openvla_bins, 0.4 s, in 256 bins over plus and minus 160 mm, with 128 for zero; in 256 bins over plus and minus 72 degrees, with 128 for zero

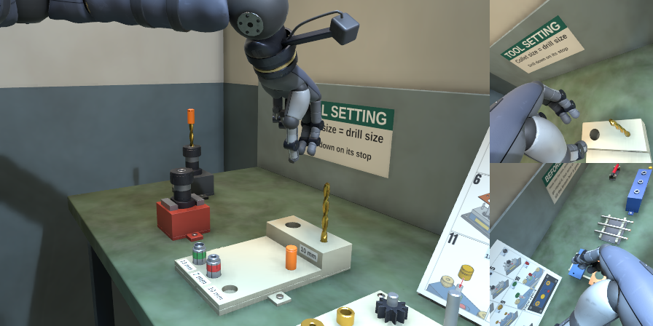R 295 -70 81, 32 48 82, 67 50 -55, 96, tips 15 -12 123, 21 106 124, 4 106 125, -13 107 122, -28 104 102. L 83 -20 618, 1 96 28, -51 25 -82, 32, tips 15 -23 124, 24 -70 125, 6 -70 125, -10 -40 66, -21 -39 60. Camera 1169, 1 -97 -24

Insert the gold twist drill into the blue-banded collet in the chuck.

128 128 128 128 128 128 255 128 128 128 128 128 128 128 128 128 128 128 128 128 128 128 153 146 117 129 72 113 85 128 128 128 128 128 128 128 128 128 128 128 128 128 128 128
